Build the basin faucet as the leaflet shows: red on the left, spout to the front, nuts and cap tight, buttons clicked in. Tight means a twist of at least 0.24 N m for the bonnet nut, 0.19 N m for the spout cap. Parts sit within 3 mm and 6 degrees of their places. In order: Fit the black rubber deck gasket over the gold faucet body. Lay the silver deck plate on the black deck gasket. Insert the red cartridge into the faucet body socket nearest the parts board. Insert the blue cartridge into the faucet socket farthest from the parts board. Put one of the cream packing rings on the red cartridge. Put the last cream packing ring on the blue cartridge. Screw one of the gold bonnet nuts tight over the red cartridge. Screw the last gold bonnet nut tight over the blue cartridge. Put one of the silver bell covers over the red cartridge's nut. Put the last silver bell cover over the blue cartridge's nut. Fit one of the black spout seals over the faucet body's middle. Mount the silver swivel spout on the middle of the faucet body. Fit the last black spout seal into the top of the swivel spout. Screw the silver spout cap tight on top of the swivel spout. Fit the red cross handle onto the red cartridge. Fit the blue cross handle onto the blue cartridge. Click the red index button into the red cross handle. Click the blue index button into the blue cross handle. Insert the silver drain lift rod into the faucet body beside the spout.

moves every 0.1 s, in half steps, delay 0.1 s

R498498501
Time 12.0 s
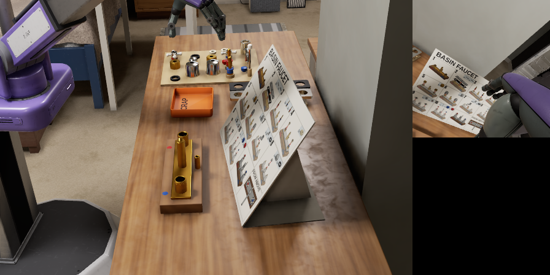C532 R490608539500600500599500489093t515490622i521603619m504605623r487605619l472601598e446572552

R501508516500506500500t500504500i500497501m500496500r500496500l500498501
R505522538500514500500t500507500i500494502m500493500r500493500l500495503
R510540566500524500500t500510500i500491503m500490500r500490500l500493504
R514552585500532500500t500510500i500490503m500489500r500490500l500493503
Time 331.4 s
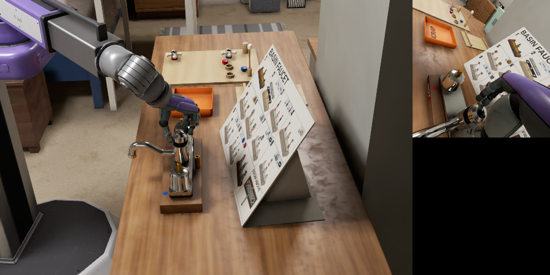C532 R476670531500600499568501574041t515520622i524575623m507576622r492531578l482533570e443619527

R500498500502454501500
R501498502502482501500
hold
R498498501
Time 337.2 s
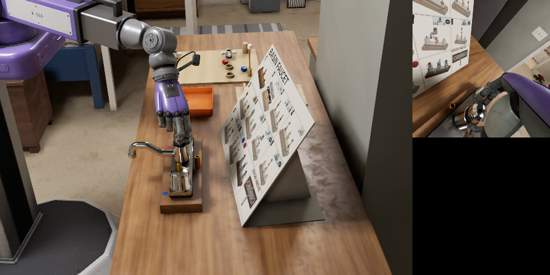C532 R477671531498600501536501407041t515519621i524575623m506576623r492530574l482531565e443619569

R498498499501384496500r500501502l500500502
R498498499501384498500r500501502
R498498499501384498500l500500503
R498498499501382498500
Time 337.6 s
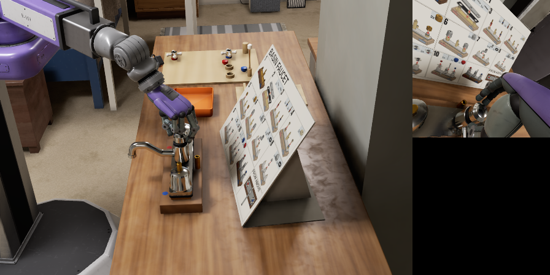C532 R476671531498600500593501463041t515519621i524575623m507576623r492531577l482532568e432619555

R499498498503382497500
R499498498504382499500
R499498498504382499500
R498498499502384499500
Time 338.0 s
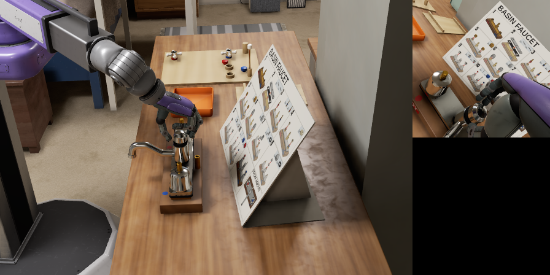C532 R476671531500600499591501541041t515519621i524575623m507576623r492531578l482532570e436619535

R498498499502402501500
R498498501502422501500
R500498500502454501500
hold
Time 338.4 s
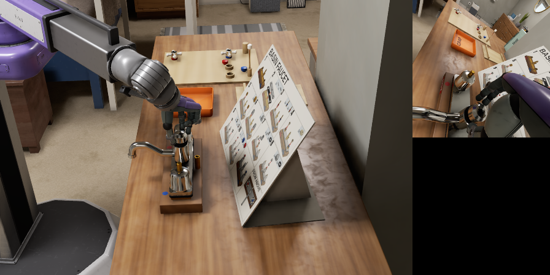C532 R476671531501600499544501590041t515519621i524575623m507576623r492531578l482532570e450619523

hold
hold
Rt500503500i500498500m500497500
Rt500504500i500496500m500496500
Rm500496500
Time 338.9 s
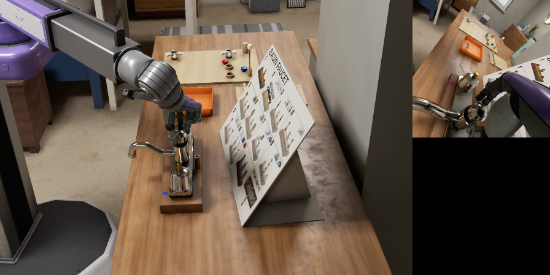C532 R476671531500600500536500593040t515520621i524574623m507575623r492531578l482532570e452619522

Rt500503500i500497500m500496500
Rt500503500i500497500m500496500
Rt500503500m500496500
Rt500503500i500497500m500495500
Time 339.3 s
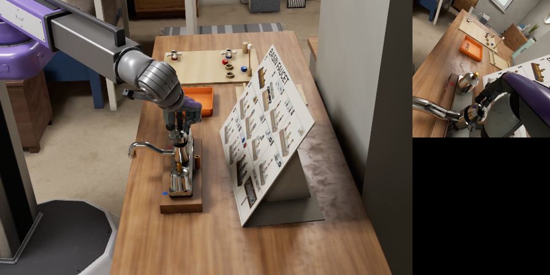C532 R476671531500600500536500593030t515524622i524569623m507570623r492531578l482532570e452619522

R499498502500504500500t499499500i500497500m500501500
R499498502500526500500
R498498501500554500500t500505499i499499500m500496499
R498498501500584500500t502517496i498494499m499490497r500499497l501499498
